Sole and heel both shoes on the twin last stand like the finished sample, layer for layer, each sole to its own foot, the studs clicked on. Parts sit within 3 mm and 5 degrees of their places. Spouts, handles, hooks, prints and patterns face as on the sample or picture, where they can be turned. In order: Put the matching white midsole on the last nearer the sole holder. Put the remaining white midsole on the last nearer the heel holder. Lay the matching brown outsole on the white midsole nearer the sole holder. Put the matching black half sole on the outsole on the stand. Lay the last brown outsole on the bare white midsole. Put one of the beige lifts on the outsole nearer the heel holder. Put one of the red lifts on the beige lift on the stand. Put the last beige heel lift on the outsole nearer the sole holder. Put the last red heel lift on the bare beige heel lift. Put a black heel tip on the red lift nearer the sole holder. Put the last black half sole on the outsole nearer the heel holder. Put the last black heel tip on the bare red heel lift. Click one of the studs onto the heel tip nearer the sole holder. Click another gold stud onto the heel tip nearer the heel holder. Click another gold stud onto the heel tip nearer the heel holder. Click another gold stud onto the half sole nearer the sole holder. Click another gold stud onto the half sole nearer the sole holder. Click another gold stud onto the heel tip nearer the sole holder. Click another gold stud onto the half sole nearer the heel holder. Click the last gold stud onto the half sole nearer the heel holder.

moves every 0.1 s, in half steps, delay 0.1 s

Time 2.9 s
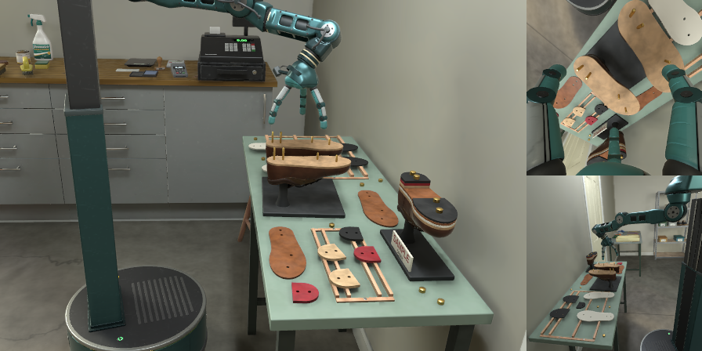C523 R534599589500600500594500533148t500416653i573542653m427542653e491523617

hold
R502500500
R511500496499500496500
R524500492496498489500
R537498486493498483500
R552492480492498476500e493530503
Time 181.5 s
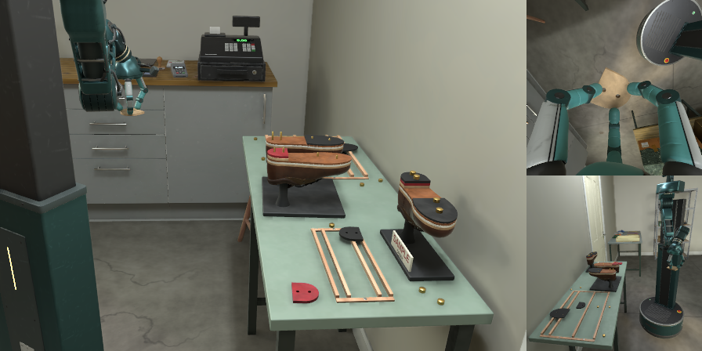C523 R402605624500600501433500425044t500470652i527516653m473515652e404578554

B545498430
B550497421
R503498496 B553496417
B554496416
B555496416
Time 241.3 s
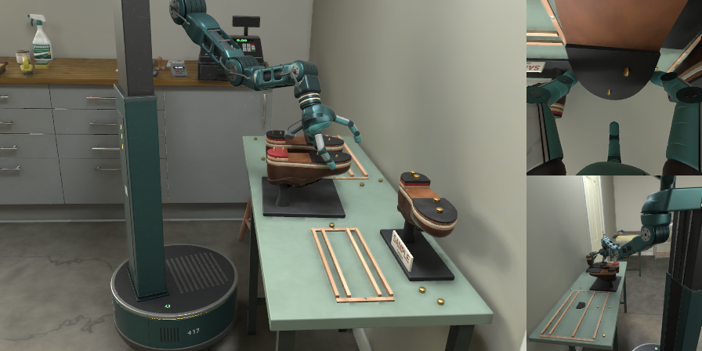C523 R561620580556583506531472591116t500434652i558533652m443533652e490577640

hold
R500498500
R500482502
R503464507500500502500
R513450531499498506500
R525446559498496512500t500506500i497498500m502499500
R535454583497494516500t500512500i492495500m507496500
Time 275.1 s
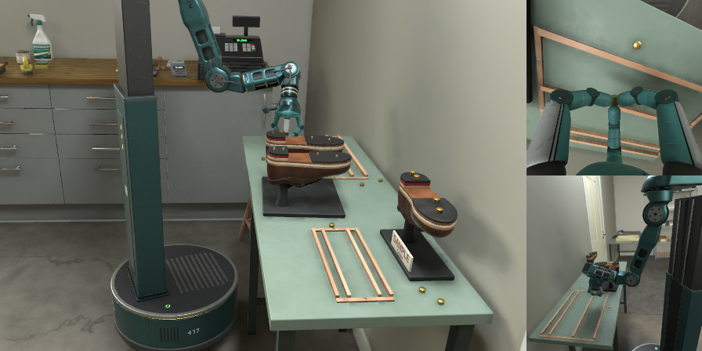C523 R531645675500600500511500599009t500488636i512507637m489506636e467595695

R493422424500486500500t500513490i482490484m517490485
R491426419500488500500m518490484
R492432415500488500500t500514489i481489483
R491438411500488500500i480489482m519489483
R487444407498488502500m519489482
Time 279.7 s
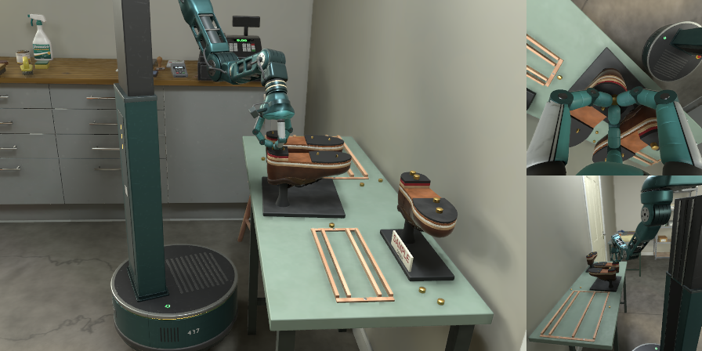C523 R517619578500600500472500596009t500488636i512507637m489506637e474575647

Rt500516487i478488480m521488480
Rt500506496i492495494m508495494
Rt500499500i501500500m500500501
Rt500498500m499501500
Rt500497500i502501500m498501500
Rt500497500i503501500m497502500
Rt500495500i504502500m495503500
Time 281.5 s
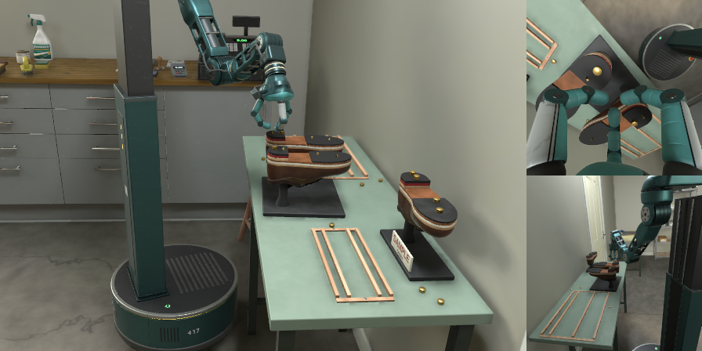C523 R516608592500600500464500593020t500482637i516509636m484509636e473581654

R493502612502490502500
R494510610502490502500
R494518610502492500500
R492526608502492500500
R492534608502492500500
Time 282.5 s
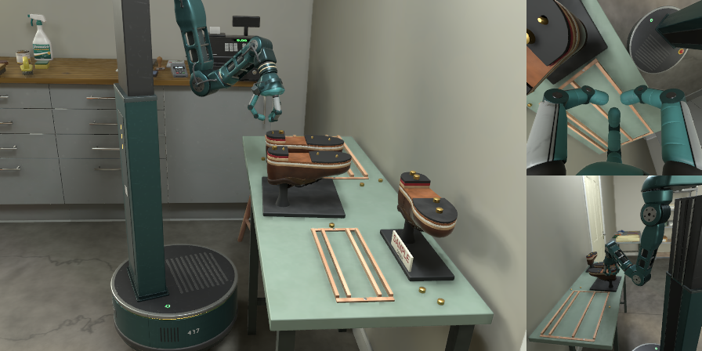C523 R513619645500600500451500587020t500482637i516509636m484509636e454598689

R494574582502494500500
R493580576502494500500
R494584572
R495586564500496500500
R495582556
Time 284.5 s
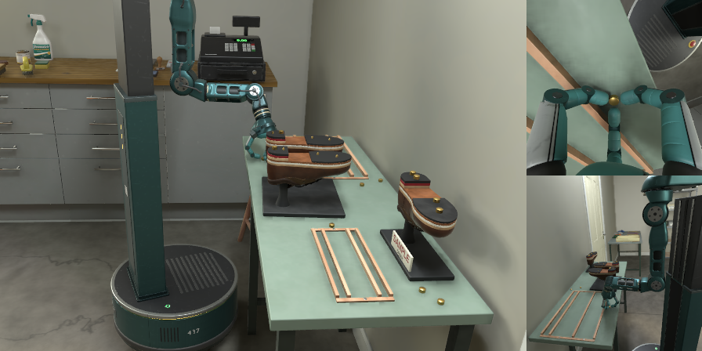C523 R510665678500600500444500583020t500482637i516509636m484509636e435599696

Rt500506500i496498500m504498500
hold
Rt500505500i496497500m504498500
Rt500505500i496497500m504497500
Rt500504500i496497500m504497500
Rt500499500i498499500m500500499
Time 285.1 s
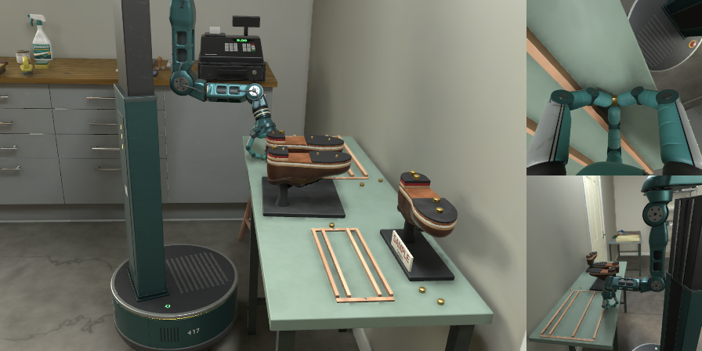C523 R510665678500600500444500583010t500488637i512507637m488507637e435599696

Rt500502498i497498497m503498497
Rt500503496i495497495m505497495
R500498500t500503498i496498497m505497497
R500492500i497498497m504498497
R500486500m504498498
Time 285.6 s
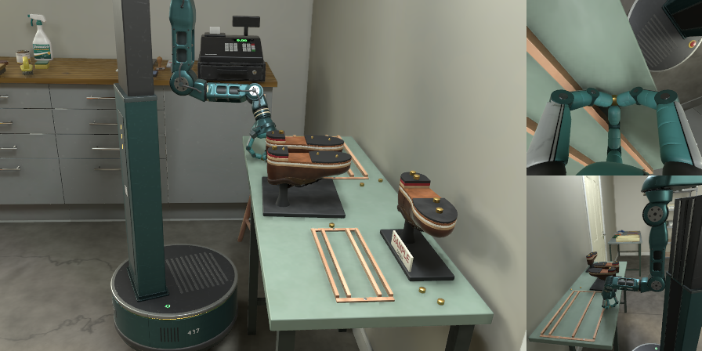C523 R510665678500600500444500583009t500488637i511507637m488507637e435599696

R500484500
R502480500i497498498
R500476500
R500474500
R500476500
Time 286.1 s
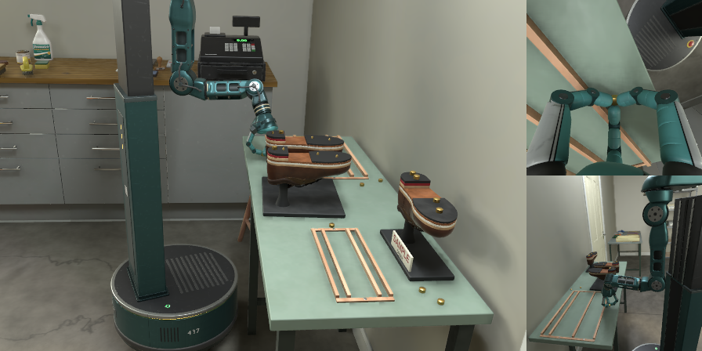C523 R510660678500600500444500583009t500488637i511507637m488507637e434599696

R500482500
R500490500m504497497
hold
hold
Rt500503498
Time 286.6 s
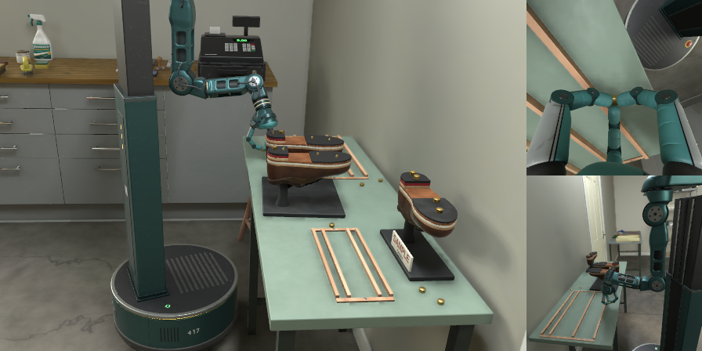C523 R510657678500600500444500583009t500488637i511507637m488507637e434599696

R502490498500502500500t500507495i491495493m510494492
R503472494500508500500t500513489i483490485m518490484
R505448485500514500500t500519484i476486476m524486475
R505426468500520500500t500519483i476486475m525485474
R508416453500524500500
R512414441500526500500t500521482i474485473m526484472
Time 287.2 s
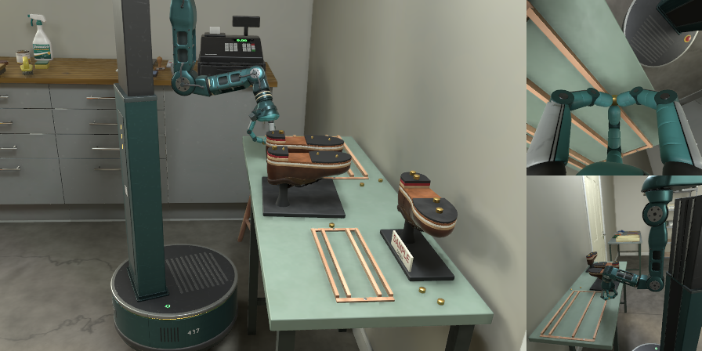C523 R511647675500600500452500588009t500488637i511507637m488507637e437599696

R514418431500526502500
R515422425500526502500
R514428419500528502500t500521481
R514434415498528500500t500520482i475486474m525485473
R513442411498526500500t500517486i479488480m522487479
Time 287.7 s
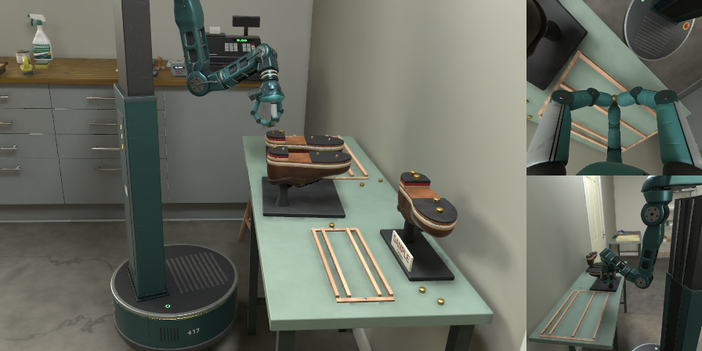C523 R514625656500600501474499597009t500488637i511507637m488507637e454598691

R513448409498526502500t500515487i480489482m520488481
R514454403500526502500m520488481
R515462401500526500500m520488481
R513470397498526500500
R511476396498526500500t500516486i479488480m521487480
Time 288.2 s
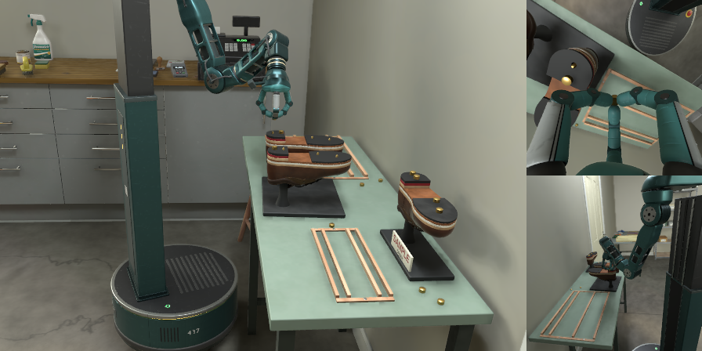C523 R518612632500600501498499600009t500488637i511507637m488507637e470591677

R512484394498526500500t500517485i478487479m522487478
R512490393498526500500t500519483i476486476m524485475
R512498393498526500500t500521481i474485472m526484472
R510506394498524500500
R509512396498524500500
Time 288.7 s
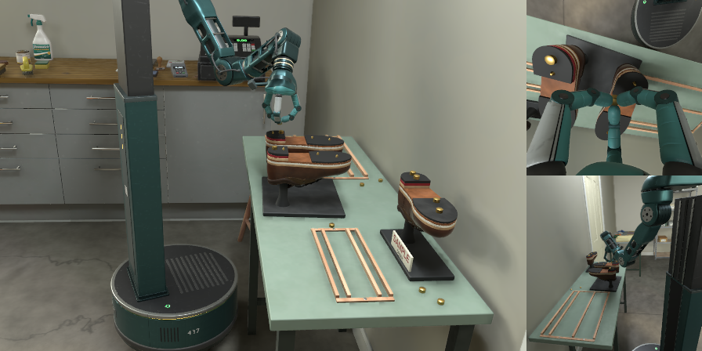C523 R521608604500600500522500598009t500488637i511507637m488507637e480580660

R509516400498522500500
R508518414498518500500
R506516438498514498500
R504510464498508498500
R502504486
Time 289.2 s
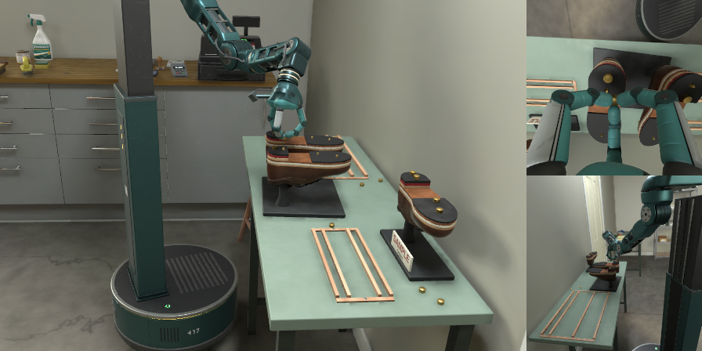C523 R523612580500600501539499592009t500488637i511507637m488507637e486565644

Rt500518484i477487477m523486477
Rt500515487i480489482m520488482
hold
hold
R500508500
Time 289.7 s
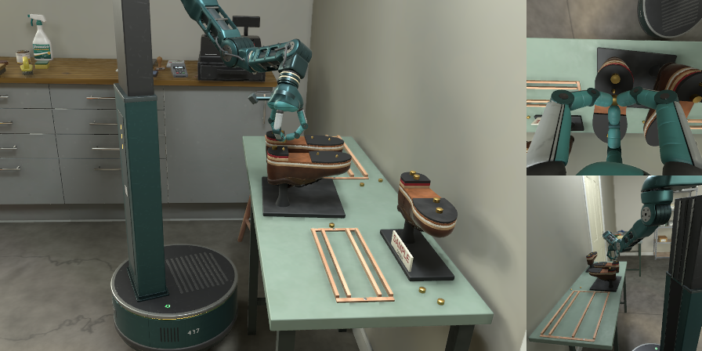C523 R523613578500600500540500591009t500488637i511507637m488507637e486563643

R500516500
R500520500500502502500
R500518500
R500516500500500500500
R500516500
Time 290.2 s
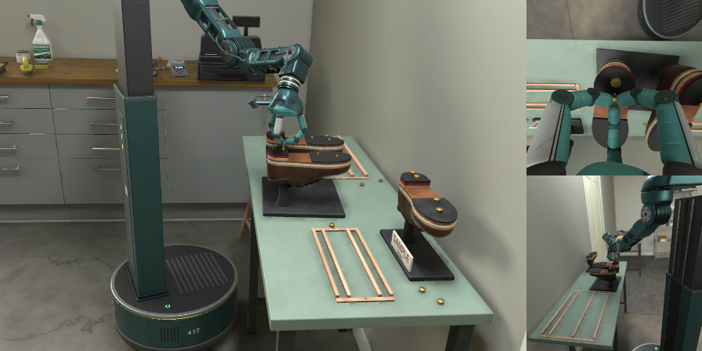C523 R523616578500600500541500591009t500488637i511507637m488507637e487563643

R500512500
R500504502
Rt500517485i478487479m522486479
Rt500519482i476486475m524485475
Rt500521481i474485472m526484472
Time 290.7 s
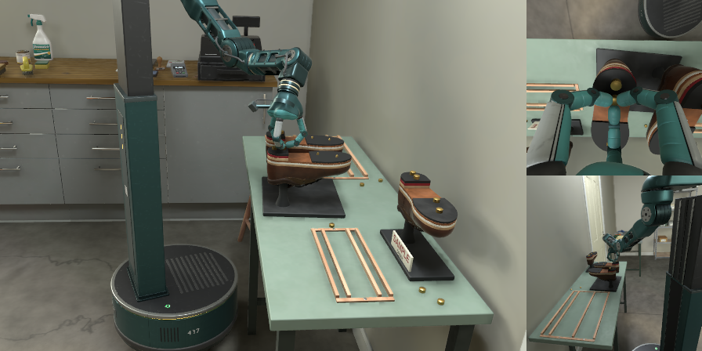C523 R523618578500600500541500591009t500488637i511507637m488507637e486563643

R500504500m526484472
R500508500m526484472
R500516500m526484472
R500524500
R500530500
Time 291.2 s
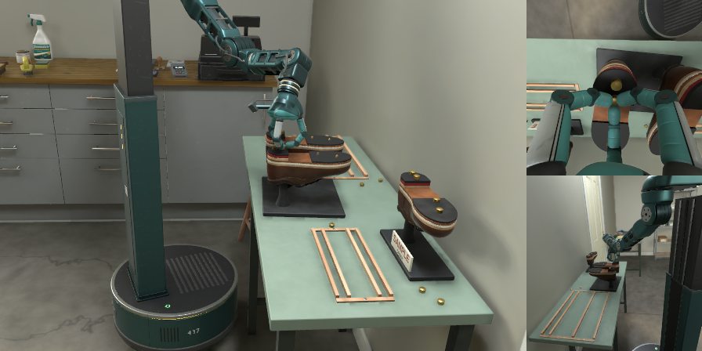C523 R523619578500600499541500591009t500488637i512507637m488507637e487563643

R500536500
R500538500
hold
hold
R500522500
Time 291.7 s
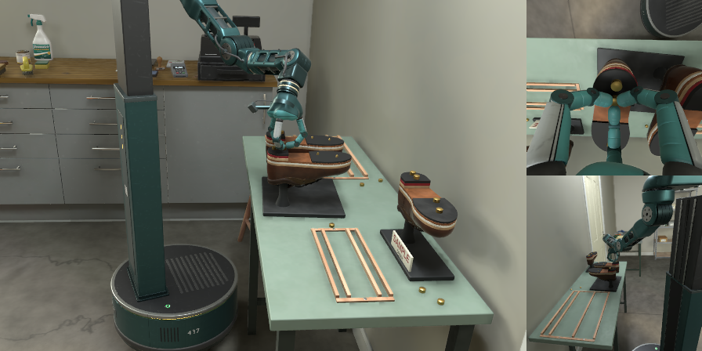C523 R523619578501600498541501591010t500488636i512507636m488507636e487562643

R500508500
R500500500
R500494500
hold
hold
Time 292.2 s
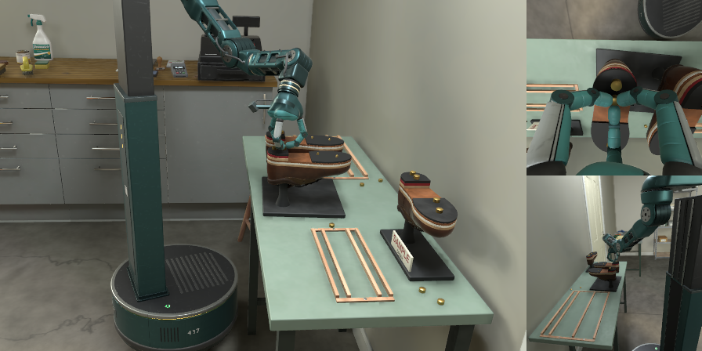C523 R523619578500600500541500591009t500488637i511507637m488507637e486563643

Rt500516487i479488480m522488480
Rt500506496i492495494m508495494
Rt500499500i501500500m499500500
Rt500498500
Rt500497500i502501500m498501500
R500498500t500497500i502501500m497502500
Rt500495500i504502500m496502500
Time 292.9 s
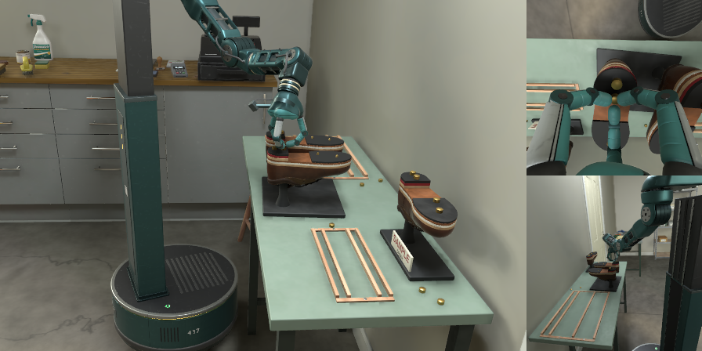C523 R523618578500600500541500591011t500487637i512507637m488507637e486563643

Ri503502499
Rt500497499
hold
R500498502
R500482502500496500500
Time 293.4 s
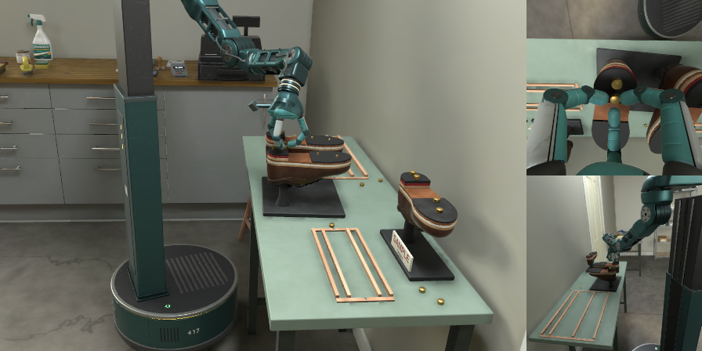C523 R523618578500600500541500591020t500482636i516509636m484509637e487563643

R497464506500492500500
R489454518500484500500
R480454533500474500500
R480462535500474500500
R485472526500482500500
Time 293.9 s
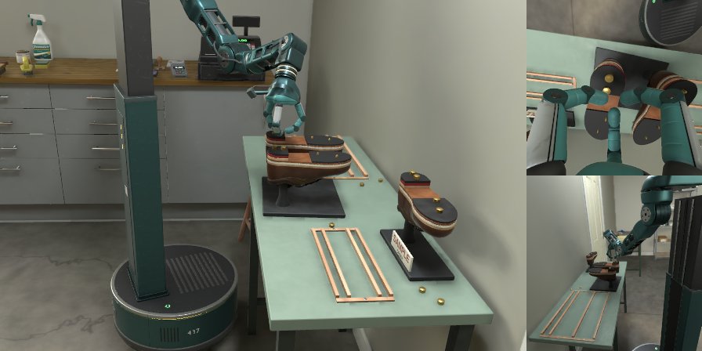C523 R520608582500600500528500596020t500481636i516509636m484509637e484568646

R494486513500490500500
hold
hold
hold
R500498500
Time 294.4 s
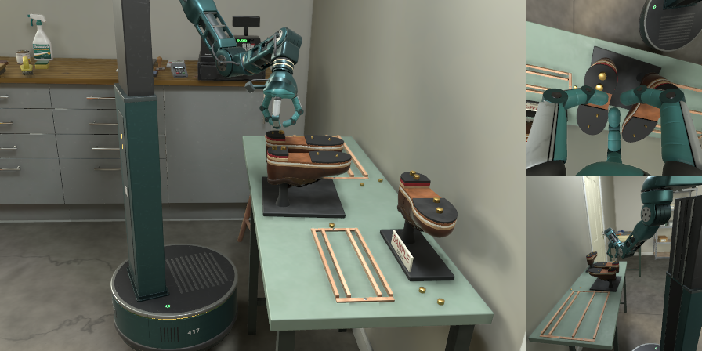C523 R519606585500600499521501598020t500481636i516509636m484509637e482571649

B495500495
B488500485
B478501472
R493500495 B470501460
B461502451
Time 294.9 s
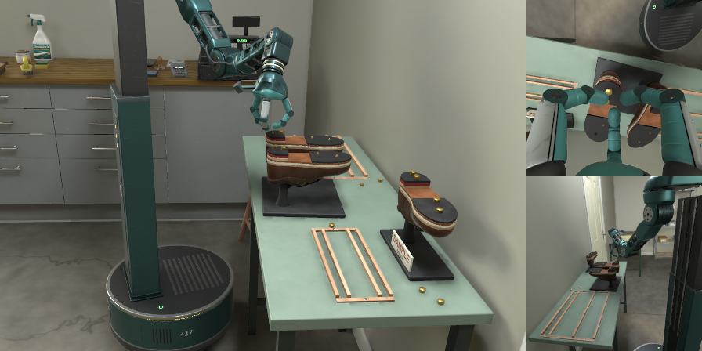C523 R509605577499600499527501596020t500481636i516509636m484509637e476571644

R490498496 B454502443
B448503435
R496498501 B444504428
R496500501500502500500 B440504423
B437505422
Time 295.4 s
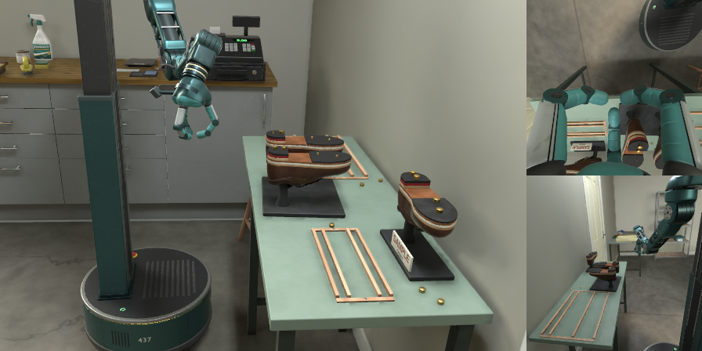C523 R454606552500600500549501587020t500481636i516509636m484509637e442571626

B436505421
R498496502 B436505420
B438505423
B441504426
B445504432
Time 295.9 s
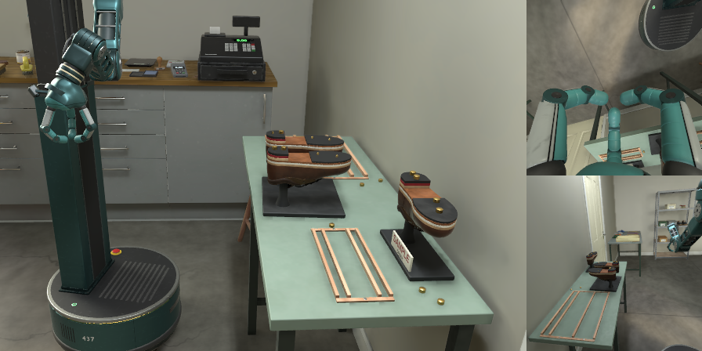C523 R381605539500600500572500569020t500481636i516509636m484509637e390571613

B450504437
R504500501 B456503445
R504500501 B464502457
B472502467
R508500499 B481501476
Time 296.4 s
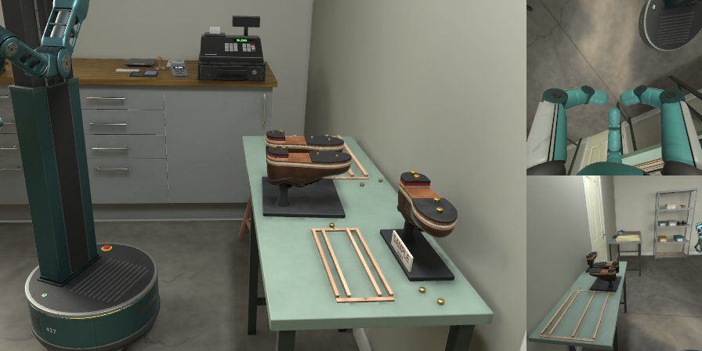C523 R332605543500600500584500554020t500481636i516509636m484509637e351571615

B490501488
R511500498500498500500 B499501493
B508501487
B516501474
R500502500 B524500459
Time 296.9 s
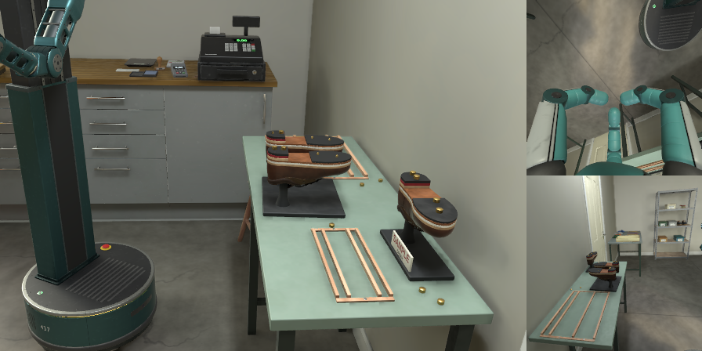C523 R322605545500600500587500550020t500481636i516509636m484509637e344571616

B532499446
B539498436
B544497429
R500500498 B549497422
R500500498502502500500 B552496418
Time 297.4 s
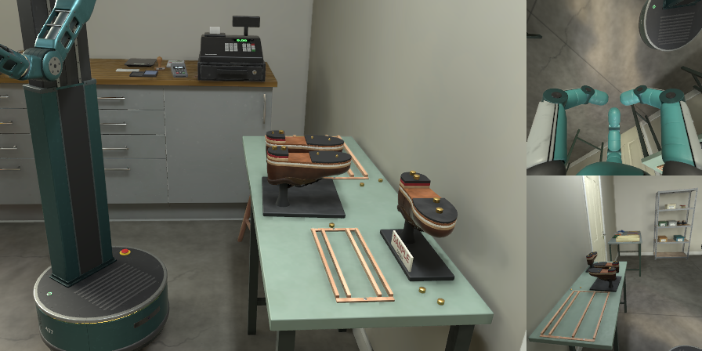C523 R311605541500600500595500532020t500481636i516509636m484509637e346571607

B554495415
R498502500 B555495414
B555495418
B552495422
B549495427
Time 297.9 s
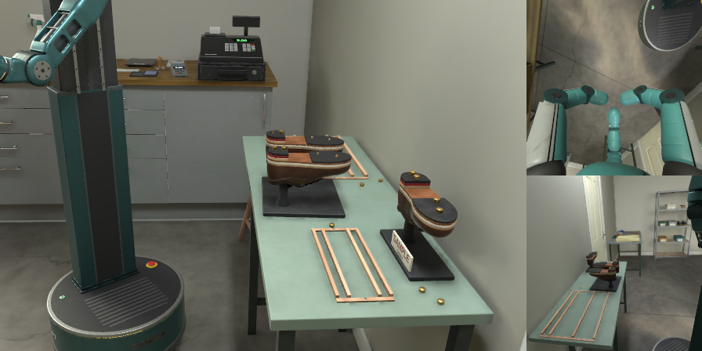C523 R293606538500600500600500502020t500481636i516509636m484509637e346571591

B544496436
R498498502 B538497446
R500498500 B531497457
B524498467
B515498481
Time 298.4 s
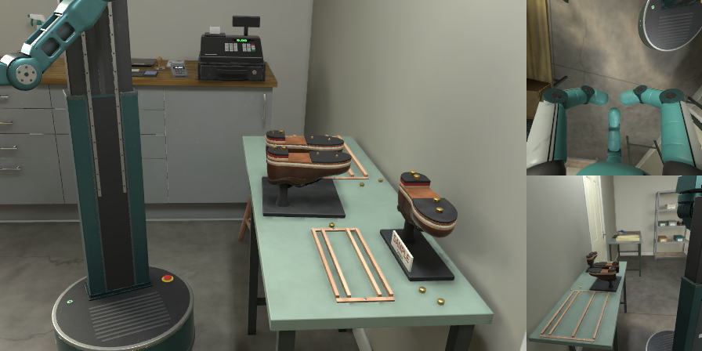C523 R280605540500600501598500481020t500481636i516509636m484509637e343571579

B507498493
R502500502500498500500 B503499502
B504499510
B509499517
R501500496 B514499526
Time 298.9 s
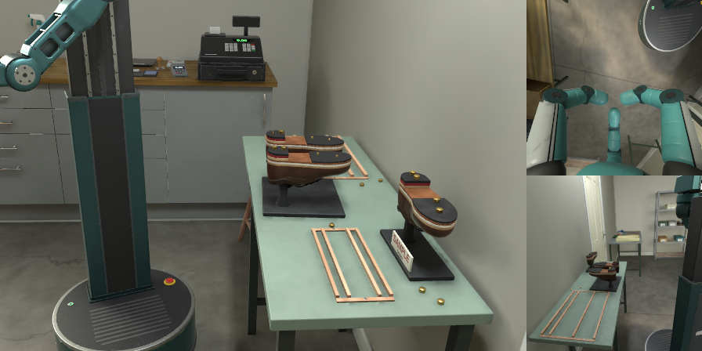C523 R281605537500600500598500481020t500481636i516509636m484509637e344571576

R503500492 B518499535
R505500493500500502500 B521499545
B525500552
B529500561
B532501568
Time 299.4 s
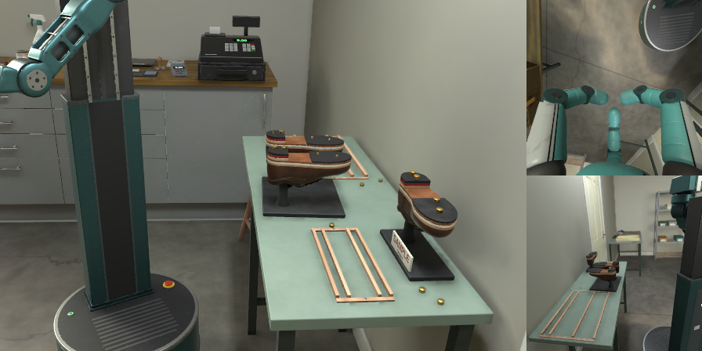C523 R300605515500600500600500494020t500481636i516509636m484509637e356571563

B535502575
R505500497 B538502581
B540503583
B542504587
B544504591
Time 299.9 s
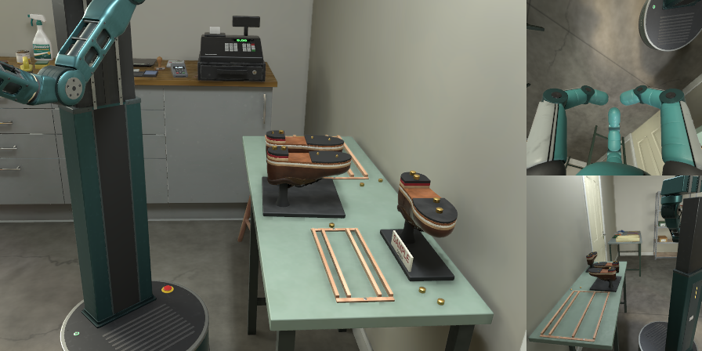C523 R344606481500600500598500519020t500481636i516509636m484509637e384571543

B545504590
R502500500 B546505592
R502500500 B547505593
B547505591
B547505588
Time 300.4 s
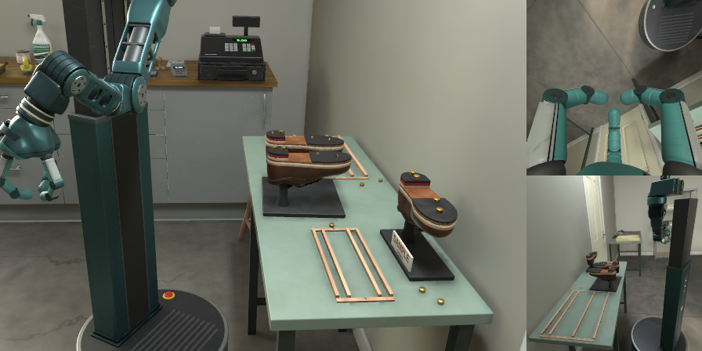C523 R408606457500600500587500549020t500481636i516509636m484509637e426571528

B546505587
B545505583
B543505580
B541505575
B539504570
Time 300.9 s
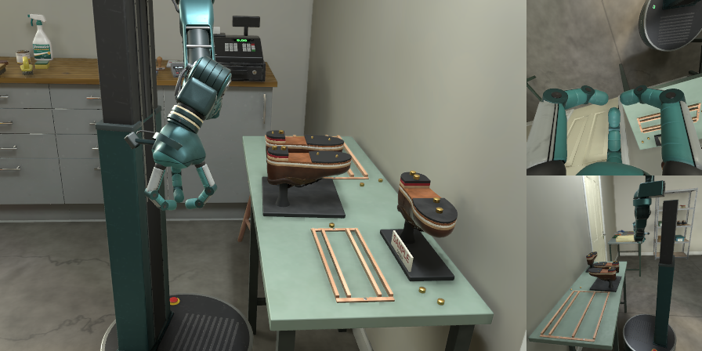C523 R475606454500600500568500574020t500481636i516509636m484509637e471571527

B537504564
R496498501 B534503559
B530503554
B527503548
B523502541
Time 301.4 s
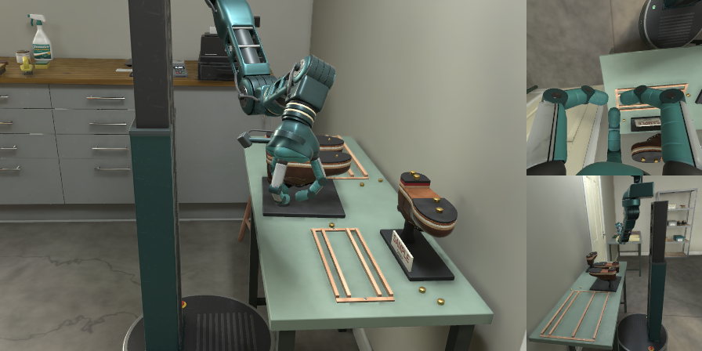C523 R525605466500600500549501587020t500481636i516509636m484509637e504571536

B520502533
R496500499 B516502527
B512502521
B507502513
R496500497 B503502507
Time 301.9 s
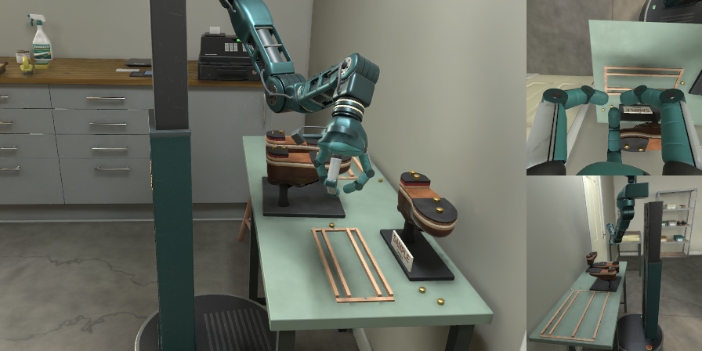C523 R547605475500600500539501592020t500481636i516509636m484509637e521571544

hold
R496498499
hold
hold
hold
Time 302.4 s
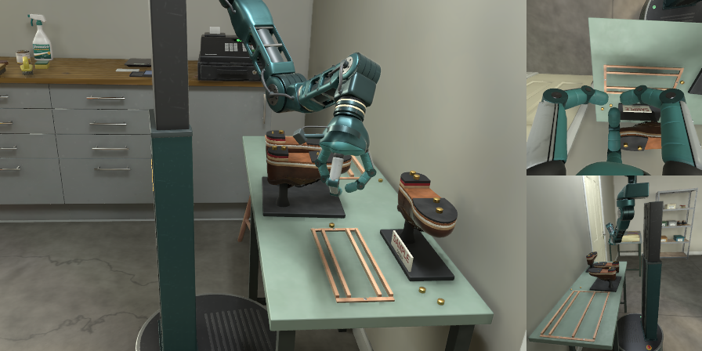C523 R547605475500600500539500592020t500481636i516509636m484509637e522571545

hold
hold
hold
R509502518500498500500 B500500500
R522504538500496500500
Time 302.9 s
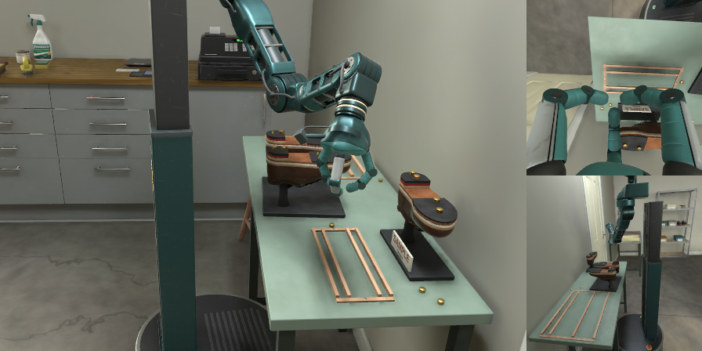C523 R548605476500600500538500592020t500481636i516509636m484509637e522571545

R534508565500492500500
R543510582500488500500
R549514593502486500500
R551512594502486498500
R551514596502486498500
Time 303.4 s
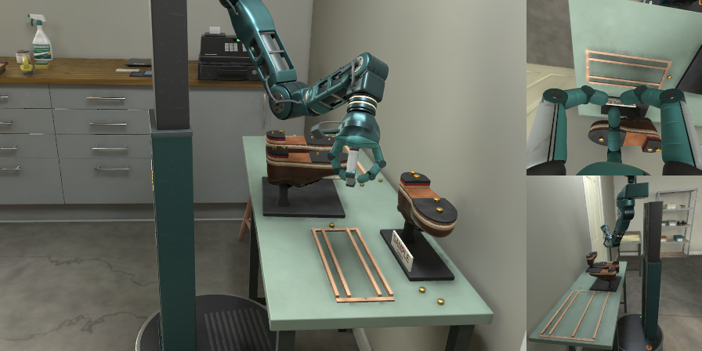C523 R558608495500600500529500596020t500481636i516509636m484509637e524579556

R549514595502486498500
R549516595502486498500
R548516597502486498500
R547516597502484498500
R547516597504484499500
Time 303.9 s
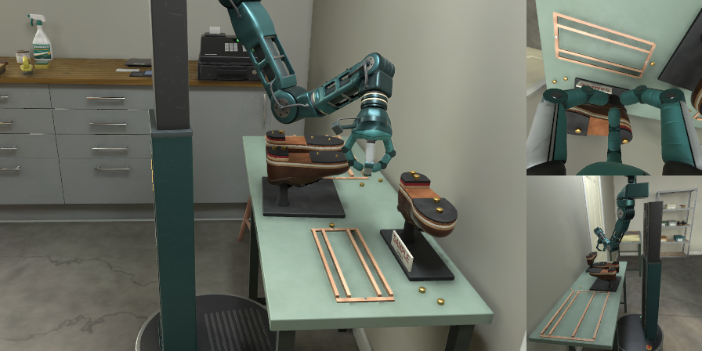C523 R571612521501600501517499599020t500481636i516509636m484509637e526585570

R547518597504484499500
R545520595503482496500
R545522597503482496500
R545522597505482497500
R542524598505480497500
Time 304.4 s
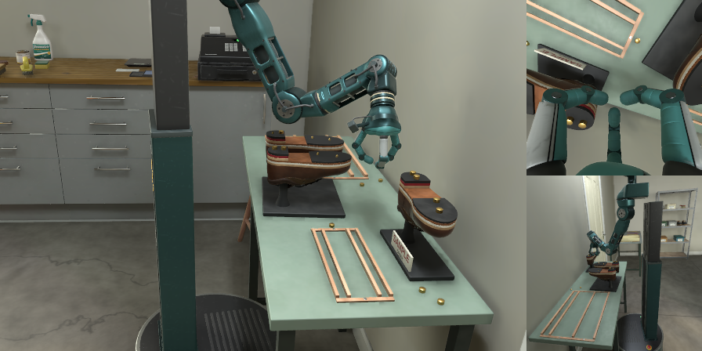C523 R583617546503600503501497600020t500481636i516509636m484509637e527589583

R541526596503480496500
R539530596503480496500
R537530595503480494500
R536532597503480494500
R534534597503480496500
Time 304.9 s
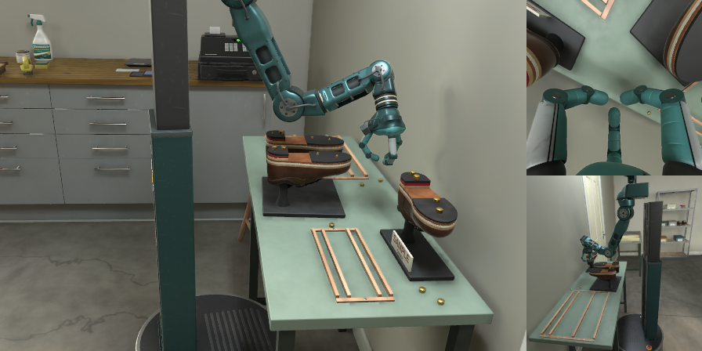C523 R594624572505600506482495598020t500481636i516509636m484509637e527590593

R532538597503478496500
R532538597503478494500
R530542596503478494500
R529544594501478496500
R527546594501478496500
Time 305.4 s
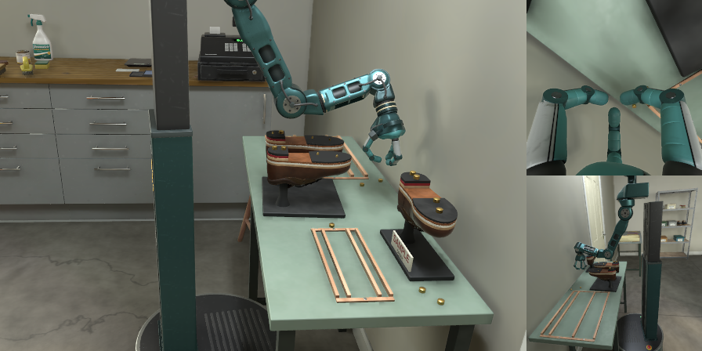C523 R602634595507599509465494594020t500481636i516509636m484509637e527590602

R524546595501478494500
R523550595501478496500
R521550593501478496500
R520550588501478496500
R517546582501480496500
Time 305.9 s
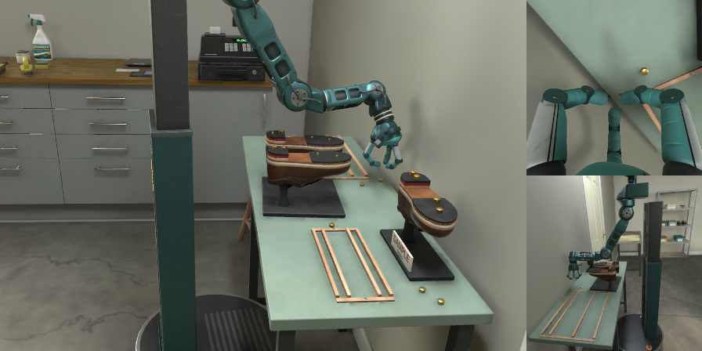C523 R608647620508599510447496585020t500481636i516509636m484509637e531587611

R511538565500484498500
R509526544500490498500
R505512521
R501504506500498498500
hold
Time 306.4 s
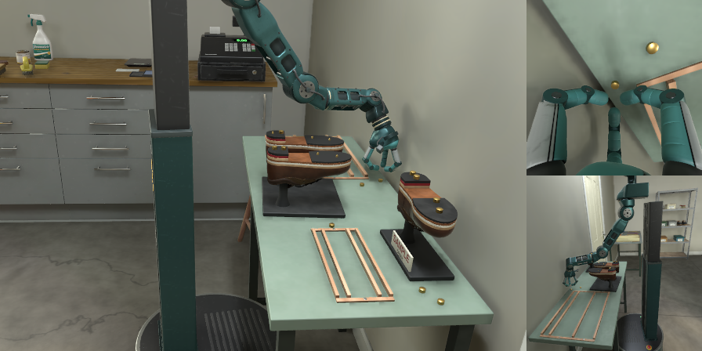C523 R611655635509599511437497577020t500481636i516509636m484509637e535583618

hold
hold
hold
R500512500
R500526500
R502534500
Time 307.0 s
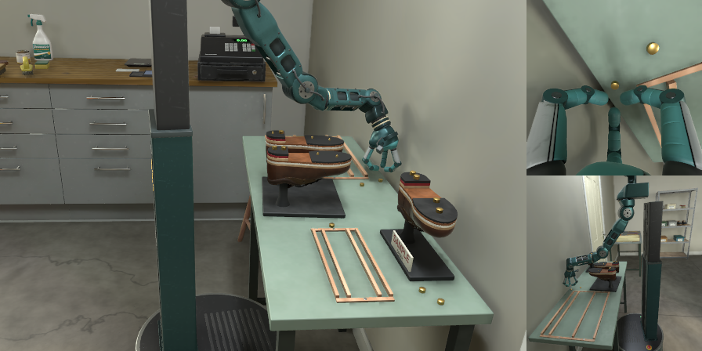C523 R611656635509599511436497577020t500481636i516509636m484509637e535583618

R500538500
R500534500
R500524500
R500512500
hold
